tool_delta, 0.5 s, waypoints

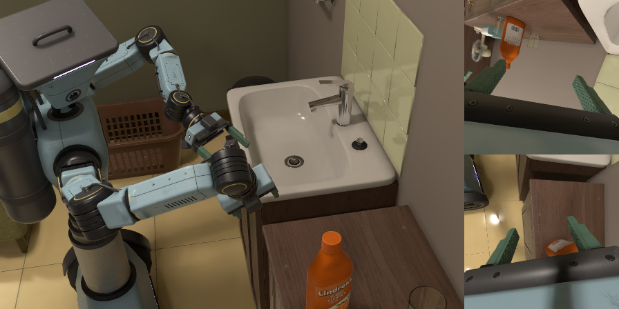R -3 848 895, 21 85 48, 89 -37 26, 80. L -64 951 1202, 69 36 -63, 65 6 76, 110. Camera 1141, -4 62 78, 100 6 0

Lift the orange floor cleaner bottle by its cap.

R474516487483500540500 L498479524507488509500
